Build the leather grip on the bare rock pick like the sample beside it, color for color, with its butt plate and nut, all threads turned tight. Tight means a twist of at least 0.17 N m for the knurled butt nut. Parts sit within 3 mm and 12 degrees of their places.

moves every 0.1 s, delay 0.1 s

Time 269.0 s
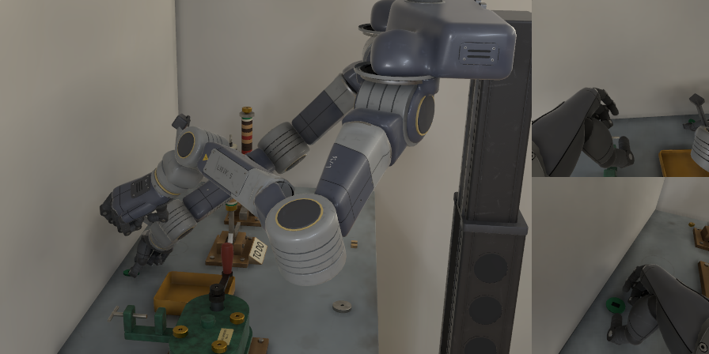C520 R426694622450586501502500600024t516520607i517574607m507544574r490540566l479539559e512623634 L443632550492586550599500515024t516481606i517426608m507457574r490460566l479461559e514598462

R497506501
R499503501
hold
hold
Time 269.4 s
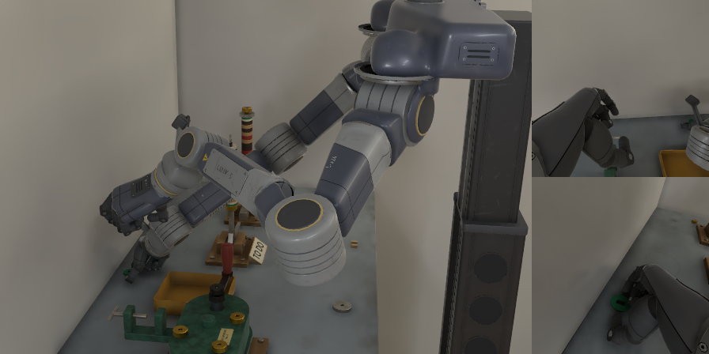C520 R425696622450586501502500600024t516520607i517574607m507544574r490540566l479539559e511622631 L443632550492586550599500515024t516481606i517426608m507457574r490460566l479461559e514598462

Rt501503500i500496501
R501500501t501504500
Ri501495500
Rt501504500i501495500
Ri500495500
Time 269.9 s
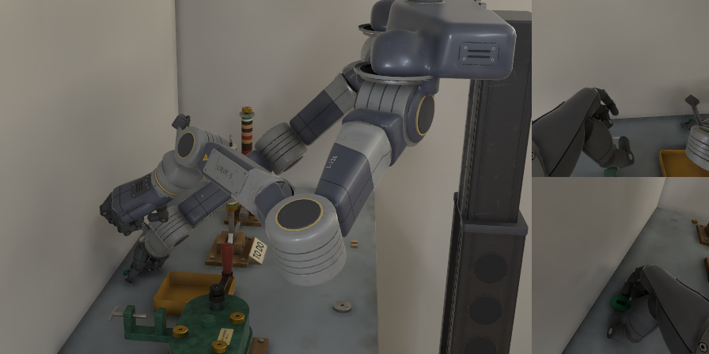C520 R424696622450586501502500600018t517523607i517569608m507544574r490540566l479539559e511622631 L443632550492586550599500515024t516481606i517426608m507457574r490460566l479461559e514598462

Ri500495500
Rt500502500i501495500
Rt499500500i500499500
Rt499501499i500498499
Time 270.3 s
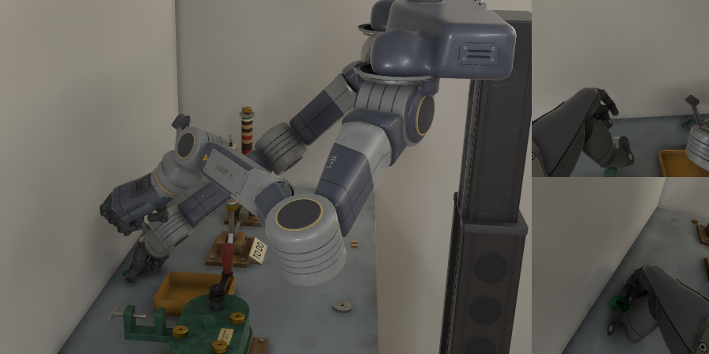C520 R424696622450586501502500600014t517525607i518564608m507544574r490540566l479539559e511622631 L443632550492586550599500515024t516481606i517426608m507457574r490460566l479461559e514598462

Rt500504498i501496497m500500497r500500497l500500498
Ri501496498
Rt501505498i501494498m500500497r500500497l501500497
Rt500504498m500500497r500500497
